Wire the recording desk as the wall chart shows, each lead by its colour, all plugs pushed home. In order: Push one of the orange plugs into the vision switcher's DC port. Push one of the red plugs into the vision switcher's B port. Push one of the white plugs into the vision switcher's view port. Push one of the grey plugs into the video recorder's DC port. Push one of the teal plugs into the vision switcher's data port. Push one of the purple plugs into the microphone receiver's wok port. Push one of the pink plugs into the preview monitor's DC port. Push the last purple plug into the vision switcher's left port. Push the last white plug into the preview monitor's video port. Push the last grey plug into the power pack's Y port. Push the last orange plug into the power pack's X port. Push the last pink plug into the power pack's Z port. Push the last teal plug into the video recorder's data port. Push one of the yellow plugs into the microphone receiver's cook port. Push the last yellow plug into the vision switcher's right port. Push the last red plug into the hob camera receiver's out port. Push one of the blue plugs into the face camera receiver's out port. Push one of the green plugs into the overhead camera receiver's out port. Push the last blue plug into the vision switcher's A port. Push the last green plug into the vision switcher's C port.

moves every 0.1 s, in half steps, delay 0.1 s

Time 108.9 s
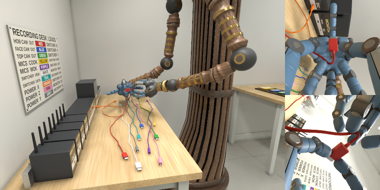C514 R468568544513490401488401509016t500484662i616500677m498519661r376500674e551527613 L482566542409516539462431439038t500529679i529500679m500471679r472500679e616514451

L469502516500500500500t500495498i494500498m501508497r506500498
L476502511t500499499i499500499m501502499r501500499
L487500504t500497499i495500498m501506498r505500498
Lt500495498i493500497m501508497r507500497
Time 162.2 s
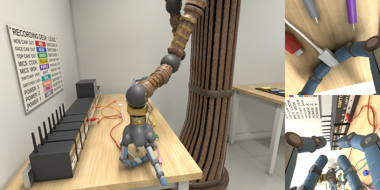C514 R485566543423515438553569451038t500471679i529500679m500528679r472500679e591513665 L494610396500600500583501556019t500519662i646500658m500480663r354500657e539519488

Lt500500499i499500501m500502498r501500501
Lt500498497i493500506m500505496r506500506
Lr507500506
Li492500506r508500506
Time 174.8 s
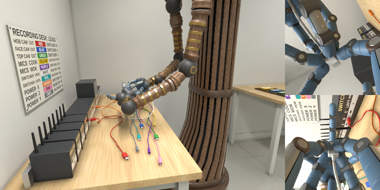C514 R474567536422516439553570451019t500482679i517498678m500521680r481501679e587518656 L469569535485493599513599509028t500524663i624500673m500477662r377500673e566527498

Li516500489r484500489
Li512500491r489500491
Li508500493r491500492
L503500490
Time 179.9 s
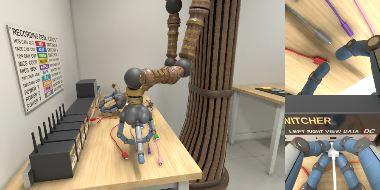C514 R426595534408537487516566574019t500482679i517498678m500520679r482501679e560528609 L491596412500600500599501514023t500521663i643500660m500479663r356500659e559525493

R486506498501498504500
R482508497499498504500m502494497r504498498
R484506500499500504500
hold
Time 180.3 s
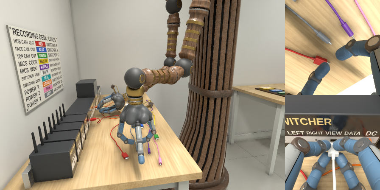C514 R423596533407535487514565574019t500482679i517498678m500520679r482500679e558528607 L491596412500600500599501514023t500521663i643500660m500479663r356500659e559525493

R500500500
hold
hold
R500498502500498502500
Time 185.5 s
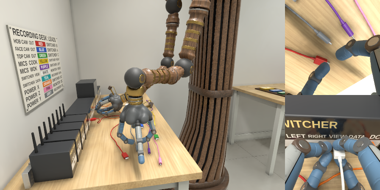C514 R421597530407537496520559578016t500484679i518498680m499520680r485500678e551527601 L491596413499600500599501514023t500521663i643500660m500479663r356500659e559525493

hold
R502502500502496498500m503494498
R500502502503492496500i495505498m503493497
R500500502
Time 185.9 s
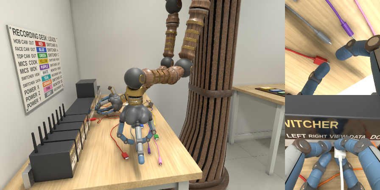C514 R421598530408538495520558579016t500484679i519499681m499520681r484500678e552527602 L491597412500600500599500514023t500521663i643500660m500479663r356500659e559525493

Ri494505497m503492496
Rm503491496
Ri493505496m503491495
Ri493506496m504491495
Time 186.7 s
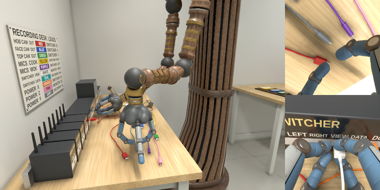C514 R420598530408539493519558579015t500484679i518499680m499518679r484500679e552527602 L491596412500600500599501514023t500521663i643500660m500479663r356500659e559525493

Ri492507496
R506494503506496503500m506489495
R510490503513490506500i492508496
R510492503512492504500m506489494
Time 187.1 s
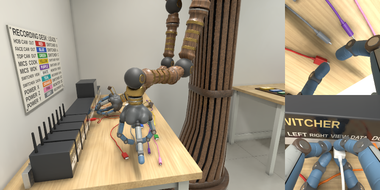C514 R421597530408538493517557581015t500484679i518499680m499518680r484500679e552527602 L491597412500600500599500514023t500521663i643500660m500479663r356500659e559525493

Ri491508495
Rm507488494
Ri491509495
Ri490509495m507488494
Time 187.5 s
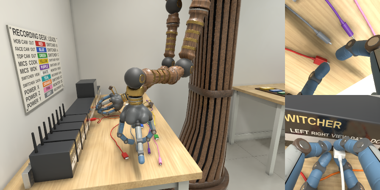C514 R422596530408537492514552584014t500484679i518499679m499518679r484500679e554527604 L491596412499600500599501514023t500521663i643500660m500479663r356500659e559525493

hold
Ri490510494
R500498502m508487493
R495500503498500498500i489510494
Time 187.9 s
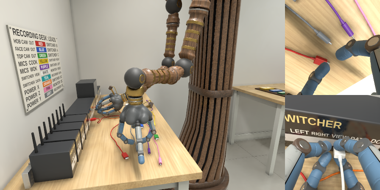C514 R422596530408537492514553584015t500484679i518499679m499518680r484500679e554527603 L491596412500600500599501514023t500521663i643500660m500479663r356500659e559525493

R493504503499500496500
R493506503m508486493
R495504503i489511494
R497502504m509486492
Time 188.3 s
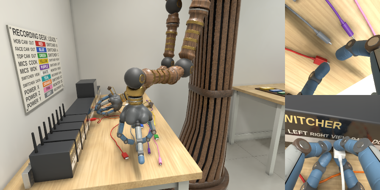C514 R420598530408539491515553584014t500484679i518499679m499517679r484500679e553527603 L491596412500600500599500514023t500521663i643500660m500479663r356500659e559525493

R498500502501500496500i488511493
R498502502501500490500m509486492
R498504502502500486500i487512493
R498506502502500486500
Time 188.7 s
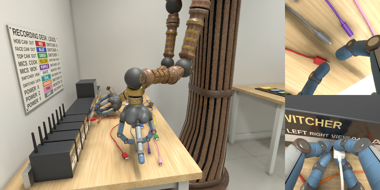C514 R420598530410543492517551584014t500484679i517498679m499517679r484500679e552527603 L491596412499600500599501514023t500521663i643500660m500479663r356500659e559525493

R499506504501500490500
R499506504i487513493m510486492
Ri487514493
Ri486515493m510485492
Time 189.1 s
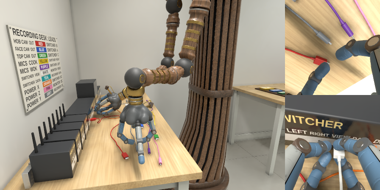C514 R420598530412547492519550585014t500484679i518497679m499517679r484500679e552527602 L491596412499600500599501514023t500521663i643500660m500479663r356500659e559525493

hold
Ri486516492m509485491
Rm509485491
Ri485516492
Ri485517492m509484491
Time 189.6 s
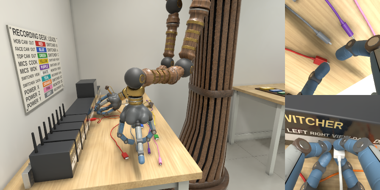C514 R420598530412547492519550585014t500484679i518498679m500517679r484500679e552527602 L491596412499600500599501514023t500521663i643500660m500479663r356500659e559525493

R499508506492500497500
R499508506481500495500i484518491m510484490
R497510508481500493500
R497512506
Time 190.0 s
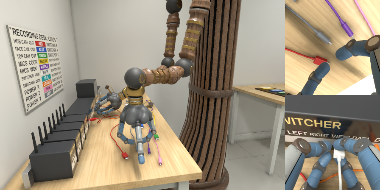C514 R420598530413547488520557580014t500484679i518497679m500517679r484500679e553527604 L491596413499600500599501514023t500521663i643500660m500479663r356500659e559525493

R495514503i483519490
R493516503
Ri483520490m510484490
Ri482521489
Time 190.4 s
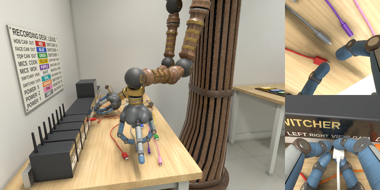C514 R419598530413547487520558579013t500484679i519497680m500516678r484500679e553527604 L491596412499600500599501514023t500521663i643500660m500479663r356500659e558525493

Ri481521488
Ri480522488
Rt500501500i482520489m509488493 Lt500501500m500499500
R501512506t500503499i490508495m503495497r502500499 L499494506496504499500t500505500m500495500
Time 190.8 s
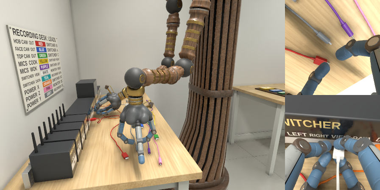C514 R419598530413547487520558579012t500484679i519497680m500516678r484500679e553527604 L491596413499600500599501514023t500521663i643500660m500479663r356500659e558525493

R509510507t500505497i489504494m501493496r507500496 L497486510492512501500
R515506508t500499500i494505498m501498500r501500500 L493480519488520500500
R521500507t500498501i494507498m502497500 L494476529484524500500
R527482506t500498501i496505498m503499500 L496476540484528502500
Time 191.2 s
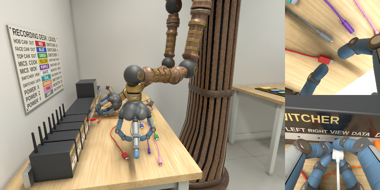C514 R421600531413548488521557579012t500486678i518497680m498517679r486500677e554527605 L490594415499600493600501503032t500526663i643500660m500474663r356500659e565527492

R539470508i496503498m503497499r499500501 L501480547487532504500
R551470514498502498500i496504498 L510486552491532507500
R559478523497508493500i495504498m504496498 L520494558495532509500
R567490538494516487500m504495498 L519494560502528516500
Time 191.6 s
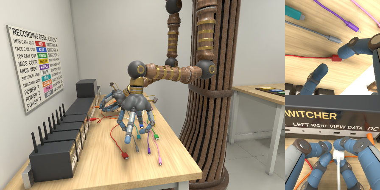C514 R430594533414550488523558578014t500485678i518498680m498518680r485500679e561528609 L490590425494598483598503480033t500526663i643500660m500474663r356500659e586528483

R573502551492522483500i494504498m505494498 L511488560506520525500
R577506564495522481500i493505497 L494478568508512527500
R576504572495522479500i492505496m505494497 L474468577508510527500
R570500575497522477500m505493497 L465462584508510526500
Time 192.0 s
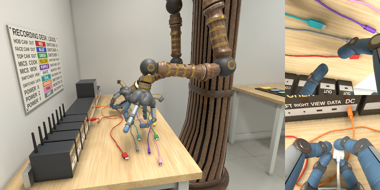C514 R447594545421561498541557571013t500485678i518498681m498518680r485500679e573528617 L490586439475596487592520467033t500526663i643500660m500474663r356500659e607523473

R565496578499522478500i491506495m506493496 L465462584507510523500
R549504562501518482500 L471468572505508519500
R525524534i490506495m506492496 L482476554504506513500
R508536513i490507495m507492496 L491486531
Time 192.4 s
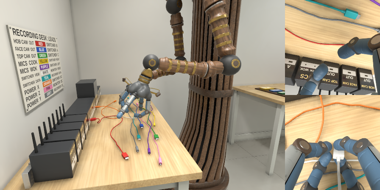C514 R459596559430572506558551564013t500485678i518498680m498517680r485500679e583526624 L482579456460591492586534462033t500526663i643500660m500474663r356500659e613522473

R501538504
R500530502i489507494m507491496 L499498504502500502500
R502520502t500499500i490508494m508492496r499500500
R504512503t500493500i495508494m508498496r493500500
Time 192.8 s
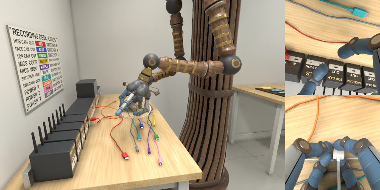C514 R459603560431572507559550564012t500485678i518498680m499516679r485500679e582526623 L481578458458591494585537462033t500526663i643500660m500474663r356500659e614521473

Rt500488500i502509494m508506496r488500500
Rt500485501i507509494m507514498r482500501
Ri508508495m506517499r480500502
Rt500495500i506505497m504516501r480500503
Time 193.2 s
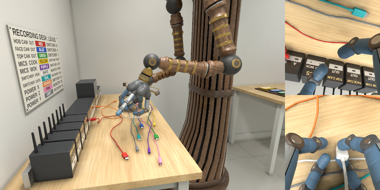C514 R459604560430571507559550564034t500470679i527505675m504523674r477500675e582527623 L481578458458591494585537462033t500526663i643500660m500474663r356500659e614521473

Ri505503499m502515503r481500504
Ri503502501m501513504r482501505
Ri502496503m501512505r482501506
Ri500494504m500512506r482502507
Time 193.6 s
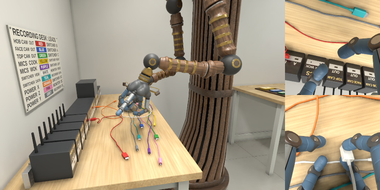C514 R459603560431572507559550563040t500469679i532507675m506529674r472499675e582527623 L481578458458591494585537462033t500526663i643500660m500474663r356500659e614521473

Ri499494503m497513506r482502507
Ri499496502m495513507r481502508
Rm495514507r481501508
Rm494514506r480501507
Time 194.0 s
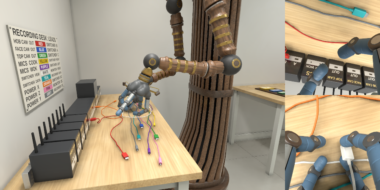C514 R459603560431572508559550564041t500469679i532500679m504529677r471500677e582527623 L481578458458591494585537462033t500526663i643500660m500474663r356500659e614521473

R506512501m494515506r480501507
R510510501m493515506
R514506500m492516506r479501507
R520498499499500496500
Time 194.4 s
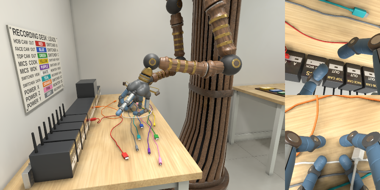C514 R459602560430571507558550564041t500469679i532500679m503529678r469500678e582526623 L481578458458591494585537462033t500526663i643500660m500474663r356500659e614521473

R525490498499500492500m493516505
R525478498498500486500m496516505
R520466499497500479500
R514458500497500479500m502506502r497499501
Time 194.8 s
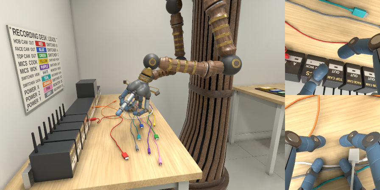C514 R464599559436577507562546563054t500469679i532500679m495542683r453501684e584526624 L481578458458591494585537462033t500526663i643500660m500474663r356500659e614522473

R510458501498500484500m503498500r513499497
R508458501498502486500m504490497r516499495e483502504
R508446501m503488496r513499496e476502515
R508430499501500496500m502490496r507500497e477500521
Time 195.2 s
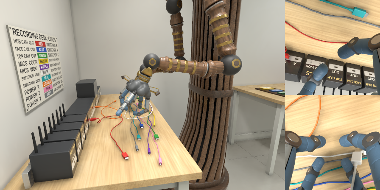C514 R466590559446584505567540562052t500469679i532500679m499540682r464500681e582526625 L481578458458591494585537462033t500526663i643500660m500474663r356500659e614521473

R506434501r503500499e479500517
R504450503e482500511
R502472502e489502506
Rm500499500
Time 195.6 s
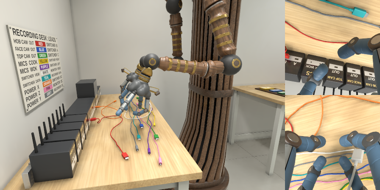C514 R467577559447584505568539563045t500469679i532500679m500533679r468500679e578526629 L481578458458591494585537462033t500526663i643500660m500474663r356500659e614521473

R502496500
hold
hold
R502500502
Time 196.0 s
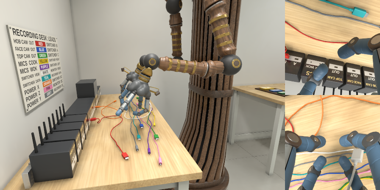C514 R467577559447584506568539563044t500469679i532500679m500532679r468500679e578527629 L481578458458591494585537462033t500526663i643500660m500474663r356500659e614521473

L502498500
hold
R502500502
L502500500
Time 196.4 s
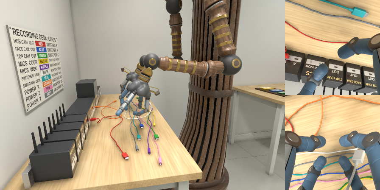C514 R467577559447584506568539563044t500469679i532500679m500532679r468500679e578527629 L481578458458591494585537462033t500526663i643500660m500474663r356500659e614521473

hold
hold
R497498506497506506500i499500500m500499500
R492498511494514513500t500503499i494500498m500495498r505500498
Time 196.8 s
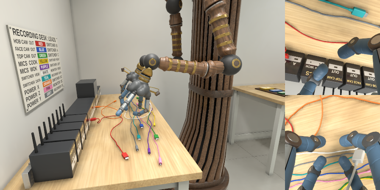C514 R467577559446584506568539562044t500469679i532500679m500532679r468500679e578527629 L481578458458591494585537462033t500526663i643500660m500474663r356500659e614521473

R490496515491520519500t500502500i498500500m500498500r502500500
R489494519489522523500t500503499i495500498m500495498r505500498
R489492519484522524500t500500501i501500501m500500501r499500501
R488490514484520526500r499500501
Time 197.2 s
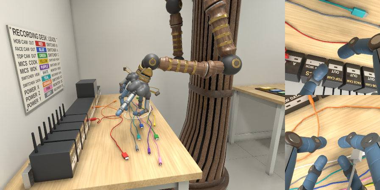C514 R464576562436576509570553548038t500471678i528500678m500528678r472500678e580526631 L481578458458591494585537462033t500526663i643500660m500474663r356500659e614521473

R488488512484518526500 L502498502
R490488513482518526500
R492486511480516525500
R493484507478512527500
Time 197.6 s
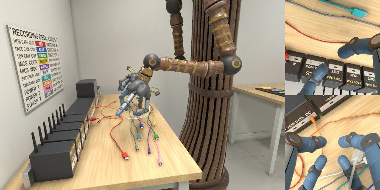C514 R460573565424564509564571530040t500471679i529500679m500530679r470500679e584525634 L481578458458591494585537462033t500526663i643500660m500474663r356500659e614521473

R495482503476510527500
R496480499476508527500
R500482498474506524500
R503482494472502524500
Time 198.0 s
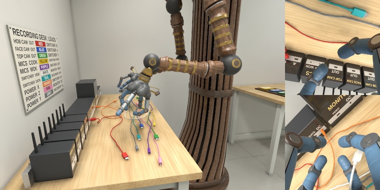C514 R459568565412548504548587508040t500471679i529500679m500530679r470500679e590523638 L481578458458591494585537462033t500526663i643500660m500474663r356500659e614521473

R505480491472498522500
R508482487471496520500
R511482483469494520500
R515484482469492518500
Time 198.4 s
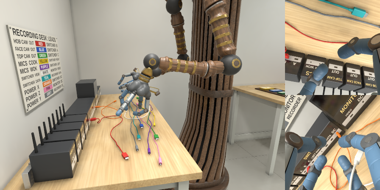C514 R459564562407536495536593491040t500471679i529500679m500530679r470500679e593521641 L481578458458591494585537462033t500526663i643500660m500474663r356500659e614521473

R519486481469488516500
R523490479468486511500
R528492476468482509500
R530494474469480507500
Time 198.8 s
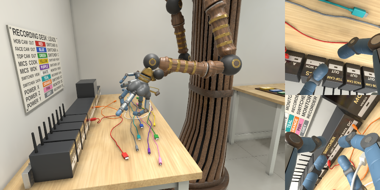C514 R463561556405523479529592472040t500471679i529500679m500530679r470500679e597519646 L481578458458591494585537462033t500526663i643500660m500474663r356500659e614522473

R536498473471480502500
R538502473472478498500
R542508476472476496500
R546512475473476492500
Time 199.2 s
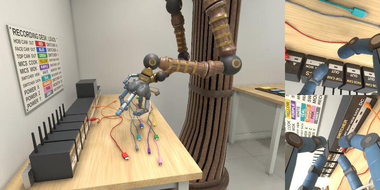C514 R471561549410516461534584457040t500471679i529500679m500530679r470500679e597516653 L481578458458591494585537462033t500526663i643500660m500474663r356500659e614522473

R550516477475476488500
R550518479477476489500
R541516486483480489500
R527512492489486490500
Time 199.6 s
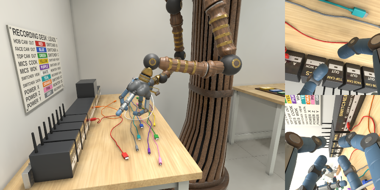C514 R482565544419515443548572451040t500471679i529500679m500530679r470500679e590513664 L481578458458591494585537462033t500526663i643500660m500474663r356500659e614522473

R515506496
hold
R504500501500498500500
hold
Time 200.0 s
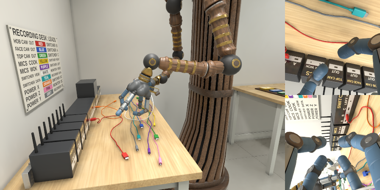C514 R484566543422515439553569451040t500471679i529500679m500530679r470500679e587512668 L481578458458591494585537462033t500526663i643500660m500474663r356500659e614522473

hold
R502498500
hold
hold
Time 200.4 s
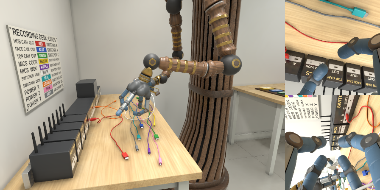C514 R485566543423515438553569451040t500471679i529500679m500530679r470500679e586512668 L481578458458591494585537462033t500526663i643500660m500474663r356500659e614522473

hold
hold
hold
hold
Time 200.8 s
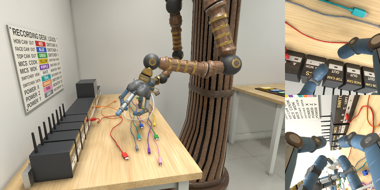C514 R485566543423515438553569451040t500471679i529500679m500530679r470500679e586512668 L481578458458591494585537462033t500526663i643500660m500474663r356500659e614522473

hold
hold
hold
hold
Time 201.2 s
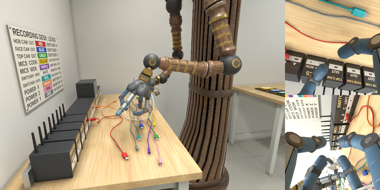C514 R485566543423515438553569451040t500471679i529500679m500530679r470500679e586512668 L481578458458591494585537462033t500526663i643500660m500474663r356500659e614522473

hold
hold
hold
hold
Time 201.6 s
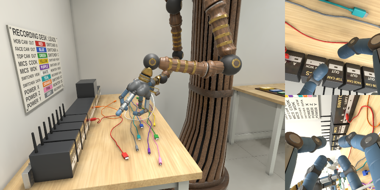C514 R485566543423515438553569451040t500471679i529500679m500530679r470500679e586512668 L481578458458591494585537462033t500526663i643500660m500474663r356500659e614522473

hold
hold
hold
hold
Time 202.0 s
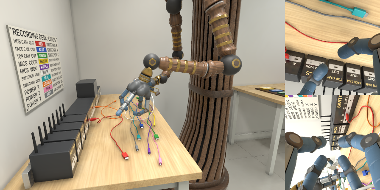C514 R485566543423515438553569451040t500471679i529500679m500530679r470500679e586512668 L481578458458591494585537462033t500526663i643500660m500474663r356500659e614522473

hold
hold
hold
hold
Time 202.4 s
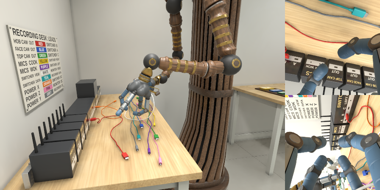C514 R485566543423515438553569451040t500471679i529500679m500530679r470500679e586512668 L481578458458591494585537462033t500526663i643500660m500474663r356500659e614522473

hold
hold
hold
hold
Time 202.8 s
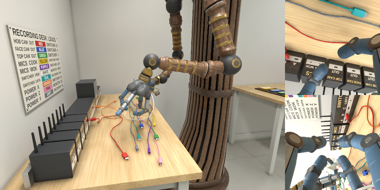C514 R485566543423515438553569451040t500471679i529500679m500530679r470500679e586512668 L481578458458591494585537462033t500526663i643500660m500474663r356500659e614522473

hold
hold
hold
R493504505507498505500t500498500i502500500m500502500r499500500
